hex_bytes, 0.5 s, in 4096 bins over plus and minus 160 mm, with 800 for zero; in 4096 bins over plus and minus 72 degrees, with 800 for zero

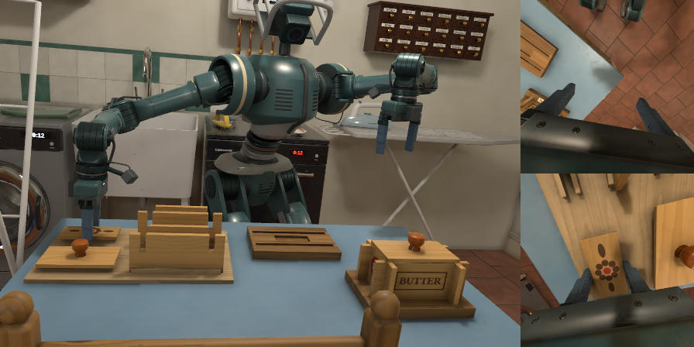R -345 395 869, -3 100 -3, 15 -2 -99, 55. L 372 195 1082, 0 100 0, 82 0 57, 110. Base. Camera 424, 2 26 96, 100 -8 0

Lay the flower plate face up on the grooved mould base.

7F38066D1800800800990800800800800800800000800800800
